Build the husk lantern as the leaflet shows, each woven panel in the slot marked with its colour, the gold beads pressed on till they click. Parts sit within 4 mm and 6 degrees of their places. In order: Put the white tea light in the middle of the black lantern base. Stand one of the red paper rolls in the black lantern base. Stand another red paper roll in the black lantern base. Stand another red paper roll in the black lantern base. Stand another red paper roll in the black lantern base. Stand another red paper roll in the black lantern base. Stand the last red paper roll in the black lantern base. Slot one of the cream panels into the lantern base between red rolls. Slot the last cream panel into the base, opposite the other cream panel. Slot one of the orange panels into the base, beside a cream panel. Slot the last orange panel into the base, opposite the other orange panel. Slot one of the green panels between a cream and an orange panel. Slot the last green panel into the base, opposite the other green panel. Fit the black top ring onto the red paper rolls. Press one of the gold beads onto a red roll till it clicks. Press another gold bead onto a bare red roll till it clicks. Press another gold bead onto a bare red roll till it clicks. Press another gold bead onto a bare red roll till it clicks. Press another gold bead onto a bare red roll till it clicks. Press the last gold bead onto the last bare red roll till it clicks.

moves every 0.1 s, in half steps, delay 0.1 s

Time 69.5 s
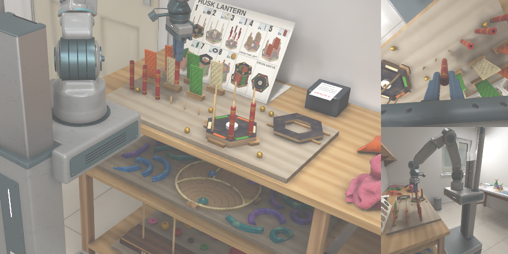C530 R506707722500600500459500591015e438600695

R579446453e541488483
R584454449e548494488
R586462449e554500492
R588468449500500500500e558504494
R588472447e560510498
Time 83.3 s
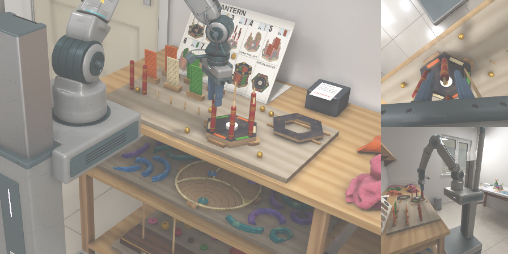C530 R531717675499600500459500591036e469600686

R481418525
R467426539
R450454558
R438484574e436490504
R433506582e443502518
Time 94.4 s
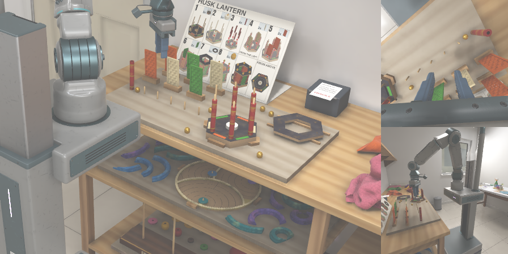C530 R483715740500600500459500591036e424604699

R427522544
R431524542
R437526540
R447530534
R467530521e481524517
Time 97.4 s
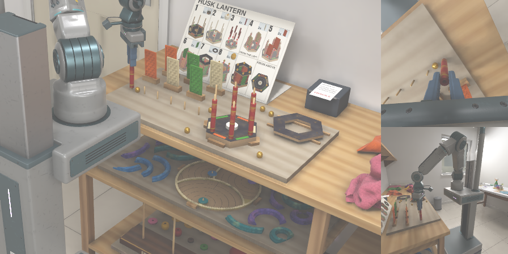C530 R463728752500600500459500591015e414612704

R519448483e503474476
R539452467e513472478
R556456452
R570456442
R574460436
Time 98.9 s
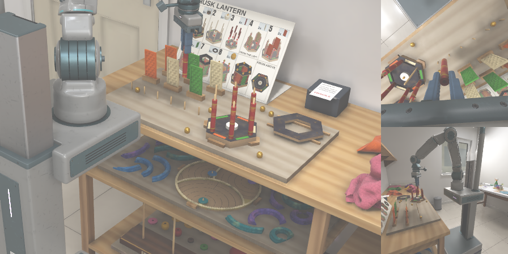C530 R514696708499600500459500591015e442593686

R564476446
R560480448
R556482450
R551488454e532506501
R543494465
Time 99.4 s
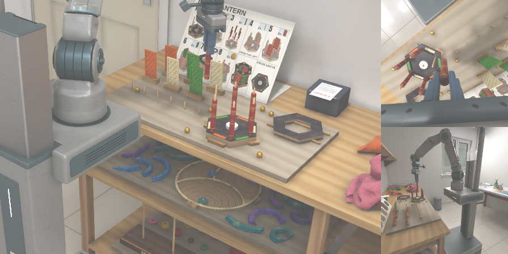C530 R528691695499600500459499591015e452593683

R525504479
R510510492
R502508498
hold
hold
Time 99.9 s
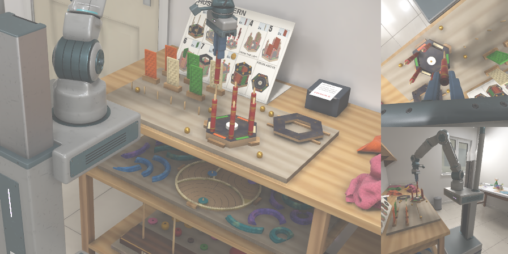C530 R533693691499600500459500591015e455594684

hold
R500504500
R500510500
R500514500
R500520500
R500536500
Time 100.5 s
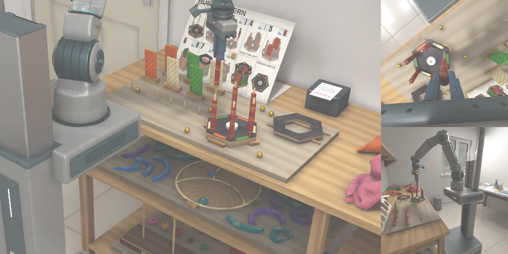C530 R533695691499600500459500591015e456595685

R500550500
R500562500
R500568500
R500570500e525530529
R500568500
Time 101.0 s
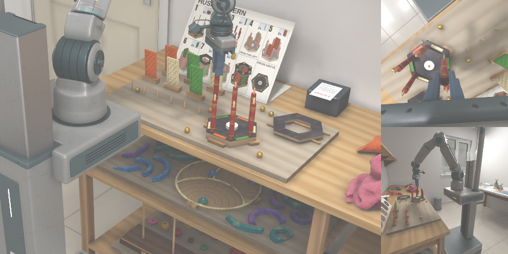C530 R533710691499600500459500591015e463601691

R500564500
R500556498
R500540498
R498524500
R498510500
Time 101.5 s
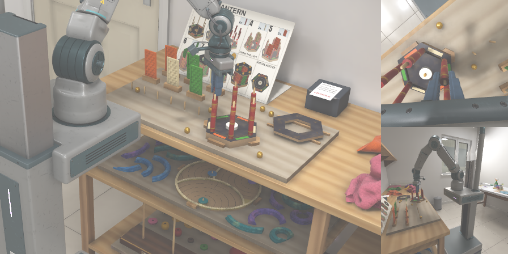C530 R533725691499600500459499591015e469607695

R500502500
hold
hold
R500500500500500500521
hold
hold
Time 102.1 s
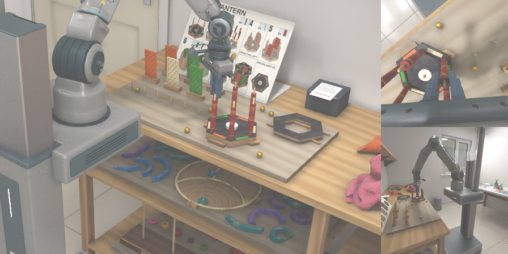C530 R533726691499600500459500591036e469607695

hold
R500492500
R500480500
R500460502
R500434506500502500500e466474487
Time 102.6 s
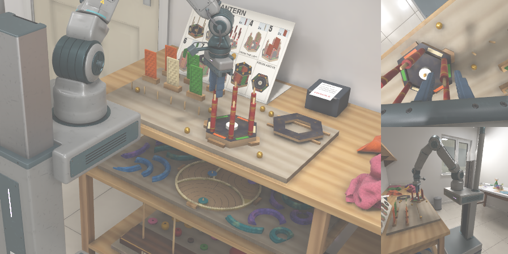C530 R533721691499600500459500591036e467605693

R501424518500510500500
R501430534500518500500
R504452552498526500500
R504480566498532500500
R504500574500536500500
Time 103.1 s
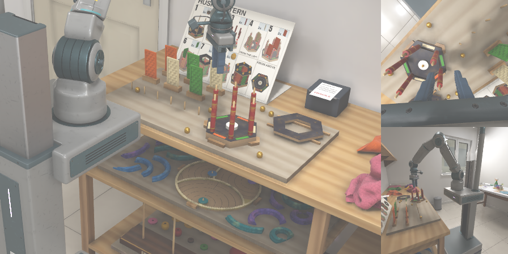C530 R534706702500600499477500597036e458603695

R504510574500536500500e492540546
R504512574502536500492e492544546
R502514576502536500500
R504512576500536500500
R504512574500536500500
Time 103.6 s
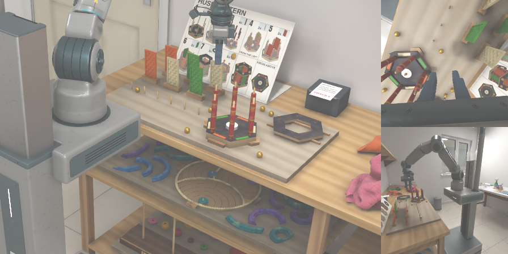C530 R535709722499600499511501599028e457615707

R504514576502536500500
R504516574502536500500
R504520574500536500500
R504522574500536500500
R504526570502534500500e507554528
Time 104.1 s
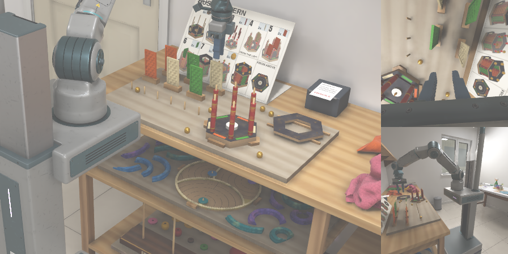C530 R536714743499600499544501590028e458628715

R504530562502530500500
R502532546500522500500
R501530524500512500500
R502520508
R502510500502502500500
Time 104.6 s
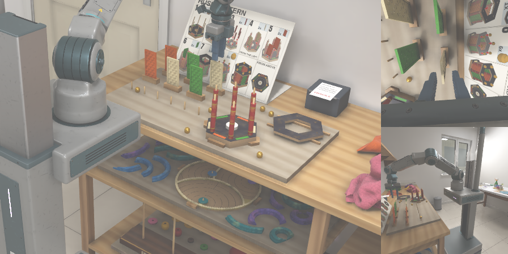C530 R537722753499600499559501581028e460638720

R500502500
hold
hold
R500506500
R500516500
R500524500
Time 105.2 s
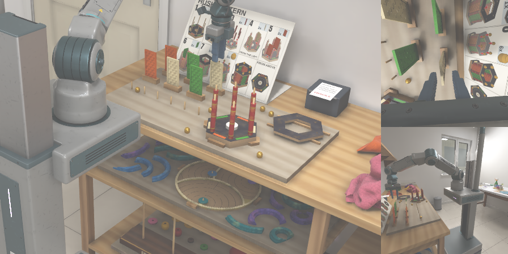C530 R537723753499600500559501581028e461638720

R500528500
R500524500
R500518498
R500510498
hold
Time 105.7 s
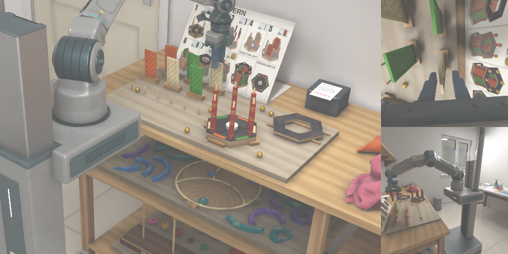C530 R537729753499600500559501581028e461641721

hold
R500500500500500500472
hold
hold
hold
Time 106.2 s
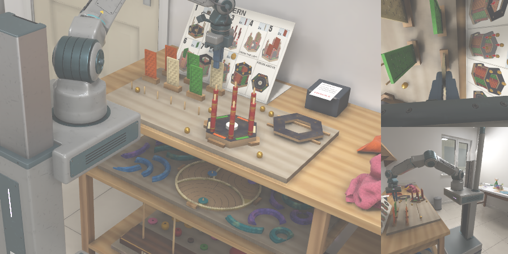C530 R537729753499600500559501581004e461641721

hold
hold
R500488500
R500474500
R502456494500502500500
R503444484500506500500e490474492
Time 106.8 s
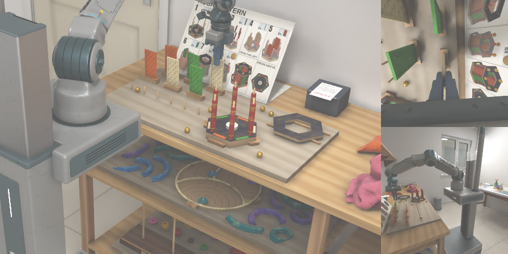C530 R537724752499600500559500580004e461638720

R513438464500514500500
R520440443500524500500
R528442425500530500500
R529446415498534500500
R529454413498536500500
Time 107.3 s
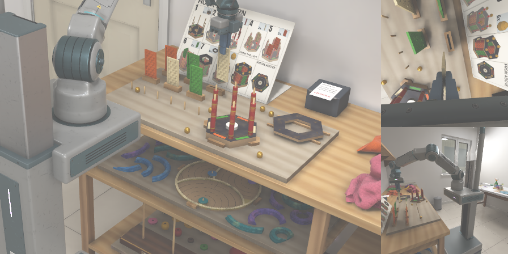C530 R543708736500600500576500565004e460627715

R529458413500536500500e511476482
R529460413500534500500
R529464415498534500500
R531466415498536500500
R531468413500536500500
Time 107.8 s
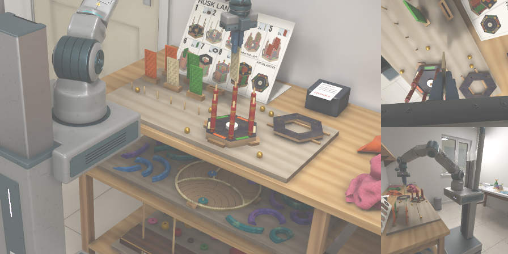C530 R551697711500600500594500533004e465621709

R529468413500534500500e525488481
R527470417500534500500e527492483
R527474421500534500500e529494483
R527476423500532500500e531494483
R526484427500530500500
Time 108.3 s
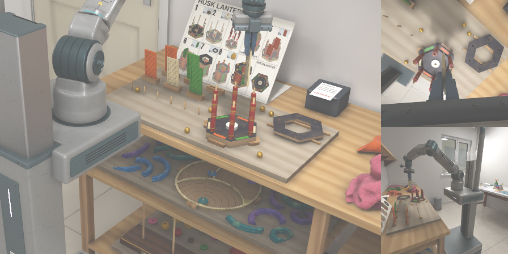C530 R558690691500600500600500505004e472618704

R522492435498526500500
R516506451498518500500
R511516470500512500500
R506524486500506500500
R502524496
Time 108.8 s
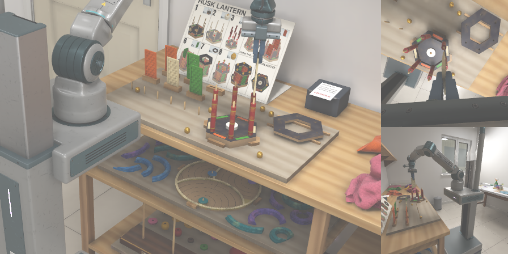C530 R562693679499600500599501489004e478619701

R500516502
hold
hold
hold
R500508500
R500518500
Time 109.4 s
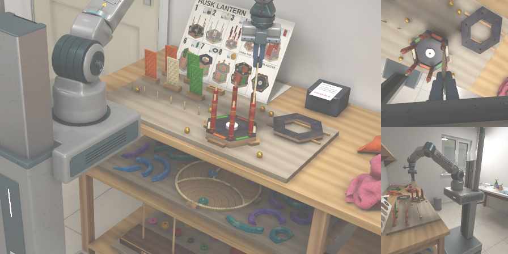C530 R562695680499600500599501490004e478620702

R500532500
R500546500e506522512
R500562500e511532516
R500574500
R500578500
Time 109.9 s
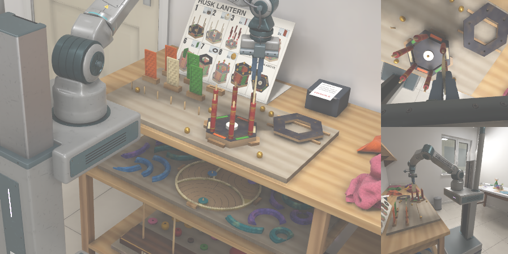C530 R562709680499600500599501490004e481626705

R500574500
R500556498
R500534498
R498514500
hold
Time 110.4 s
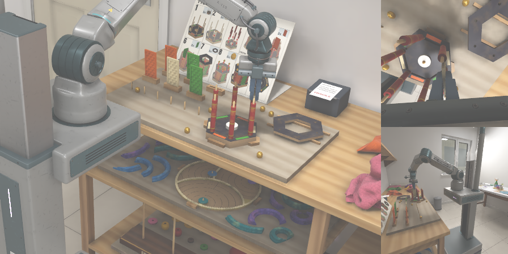C530 R562722679499600500599501490004e484632706

hold
R500500500
hold
R500504500
R500508502
R502508502
R502508500e502510504
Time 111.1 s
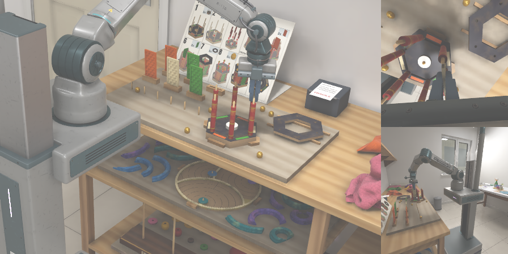C530 R562723680499600500599501490004e484632706

R500510498e502510504
R498510500e502508504
R500510500
R502508500
R502508500
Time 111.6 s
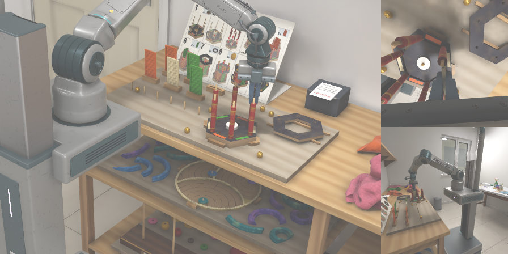C530 R562726680499600500599501490004e485634707

R502508500
hold
hold
hold
R500500500500500498524
hold
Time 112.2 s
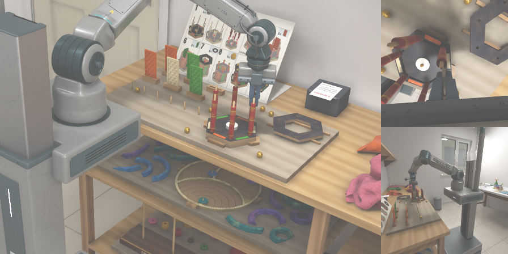C530 R562727680499600500599501490004e485635707

R502500500500500500500
hold
R500492498
R498480498
R496458502
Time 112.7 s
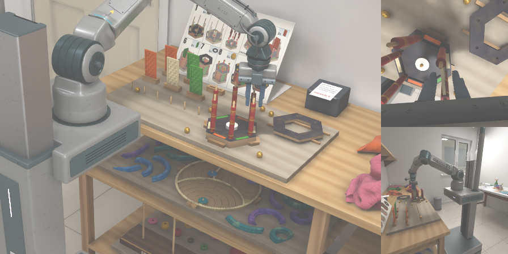C530 R562726679499600500599501489028e485634707

R492436508500496500500
R479430525500490500500
R460440547500482500500e442466510
R442462568500474500500e429472518
R433484580500468500500e425478520
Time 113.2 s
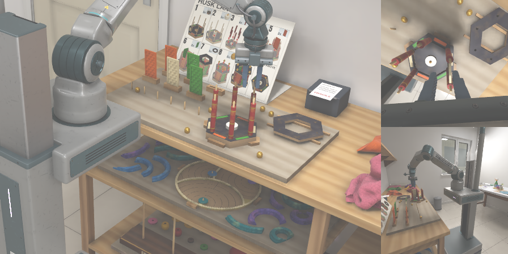C530 R556710687500600500600500499028e472624708

R429498584500466500500e425482518
R429506584500466502500e427488516
R427508586500466502500
R427508586500466500500
R429508586500466500500
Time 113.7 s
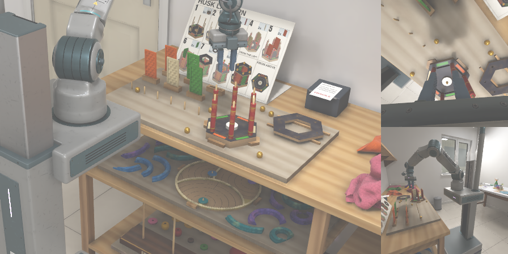C530 R537711710500600500595500531028e453620712

R429508584500466500500e440500508
R431508582500466500500e442504508
R433508580500468500500e448504506
R435510578500470502500e456506505
R438512574500470502500e462508505
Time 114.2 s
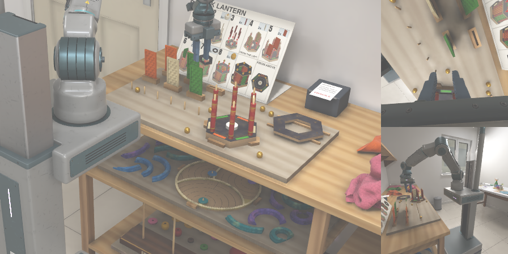C530 R518713733500600500581500559028e438621714

R440514572500472500500e464510505
R442516568500474500500e468512505
R446520562502476500500e474514507
R454524556502478500500e478516509
R465524543500482500500e486518510
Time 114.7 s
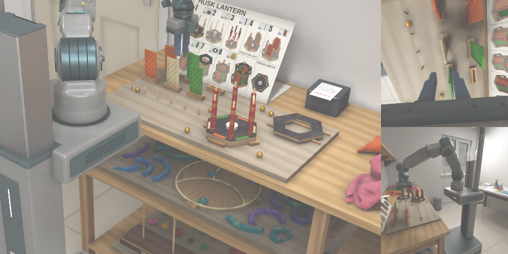C530 R503717751500600500564501577028e430625716

R481526525500490500500e494516508
R492520508e500510506
Re502504502
hold
R500500498
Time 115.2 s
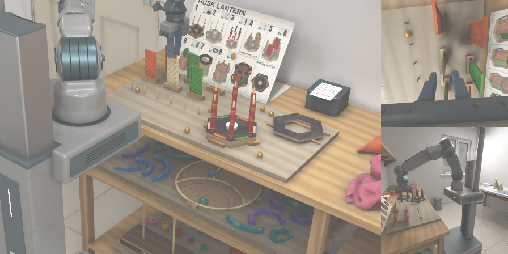C530 R499722756500600499559501581028e429627717

hold
R500504500
R500512500
R502520500
R502526498
R500526500
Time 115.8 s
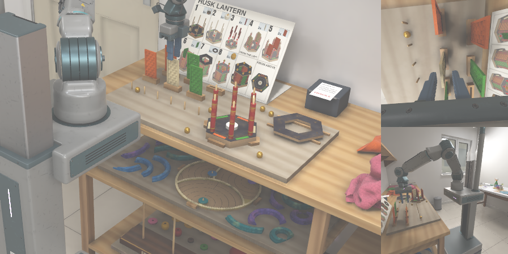C530 R499726756500600499559501581028e429629718

R500522500
R500514500
R500506500
hold
R500500500500500500472
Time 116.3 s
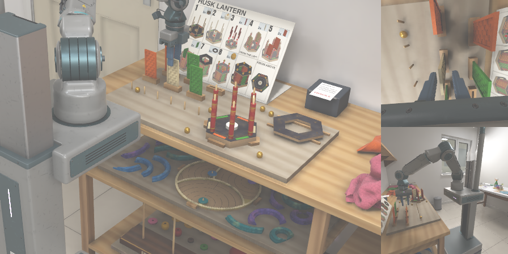C530 R499729756500600500559501581028e430630719

hold
hold
hold
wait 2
R500488500
R500474498
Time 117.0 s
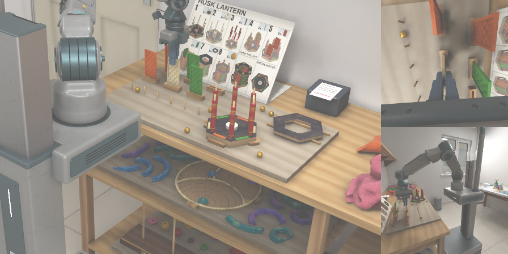C530 R499729756500600499559501581004e430630719

R502456494500502500500
R507444484500506500500e493472484
R519438461500514502500e495468480
R528438441500524502500
R536444425500530500500
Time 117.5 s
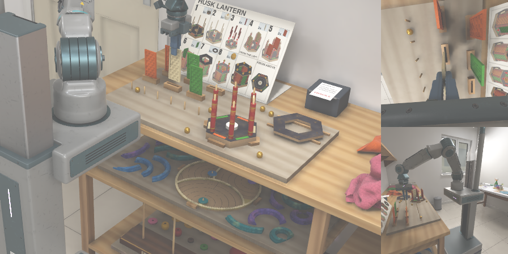C530 R502716750499600500565500576004e429622714

R537448417498534500500
R539454415498536500500
R541458415500536500500e513474484
R541462413500536500500
R541464413498536500500
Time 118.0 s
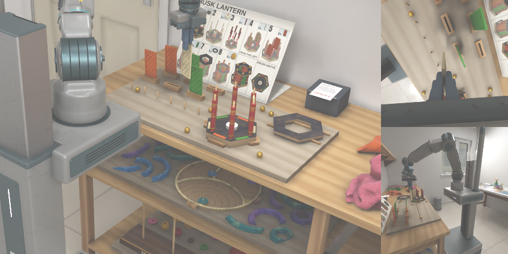C530 R512702727499600501586500551004e432613708

R541464413498536500500
R541466415500536500500
R539470415500534500500e528490491
R539472419498532500500
R537474423498532500500
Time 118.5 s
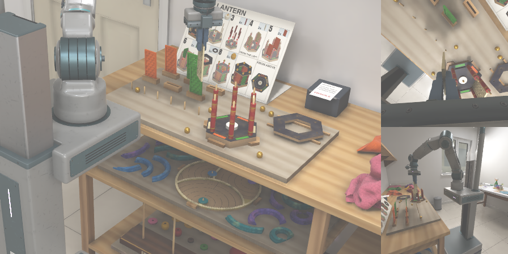C530 R522693704499600500598501520004e440608704

R536478425500532500500
R534484427500530500500
R530490435500526500500
R522504453498518500500
R513518472498512500500
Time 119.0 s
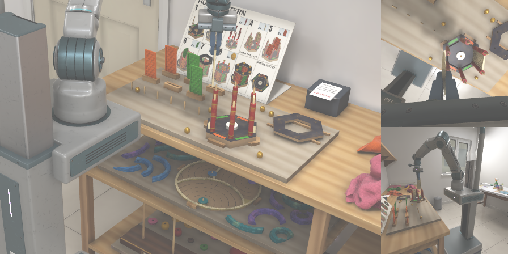C530 R531689685499600500600501494004e449607702

R506526488500506500500e514516512
R502524496e508514510
R500514500
R500504500
hold
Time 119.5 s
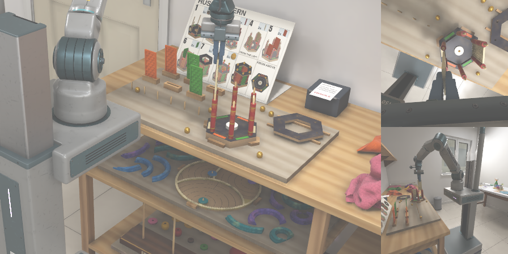C530 R532694683499600500599501490004e452610704

hold
R500508500
R500520500
R502534500
R500546500
R500562500
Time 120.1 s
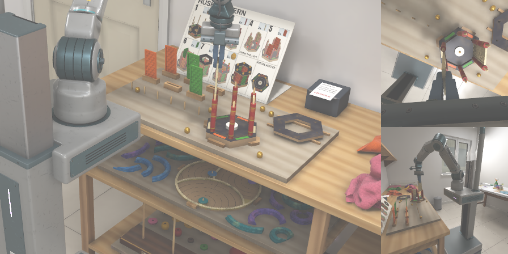C530 R533700683499600500599501490004e454612705

R500574500498500498500
R500578500e521534523
R500572500e521534521
R500554498e519526515
R500534500
